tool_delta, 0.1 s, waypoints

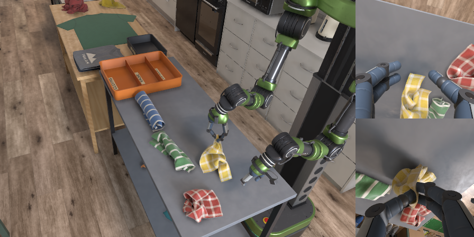R 232 925 941, 9 97 -21, 94 -15 -31, 0, tips 0 -3 141, 12 4 143, -12 6 144. L 355 968 745, -10 98 20, -84 2 -54, 46, tips 0 32 146, 12 -31 147, -12 -31 146. Base. Camera 1083, 4 65 76, 100 -5 0

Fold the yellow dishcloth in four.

R527522454496495468500t500518488i500485492m500483491 L500473506501488501500i500500500m500500500 B500500500
